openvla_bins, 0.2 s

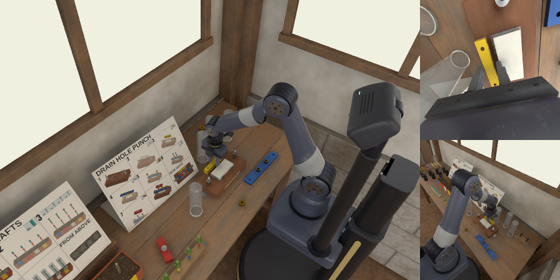R 18 98 1553, -2 69 73, 80 45 -41, 30. Base. Camera 1267, 2 -69 -73

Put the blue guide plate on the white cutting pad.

141 124 119 128 128 128 144 128 128 128
